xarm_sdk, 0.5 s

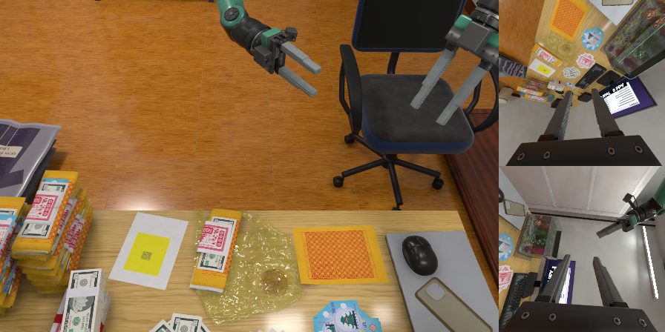R 417 34 460, 75 66 0, 0 1 100, 44. L 573 204 537, 37 -40 -84, 73 68 0, 38. Base. Camera 1103 -67 998, -65 -1 -76, -5 100 2
right.set_servo_cartesian([417.5, 33.5, 459.8, 90.2, 0.4, 131.0])
right.set_gripper_position(467)
left.set_servo_cartesian([573.4, 204.4, 537.5, -180.0, 33.3, 133.1])
left.set_gripper_position(399)
base.move(0.0, 0.0, 0.0)

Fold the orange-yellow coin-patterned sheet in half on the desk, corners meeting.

right.set_servo_cartesian([417.1, 34.9, 459.9, 90.1, 0.4, 131.0])
left.set_servo_cartesian([573.0, 205.2, 537.6, -180.3, 33.2, 132.9])
base.move(-26.1, 125.7, -12.6)
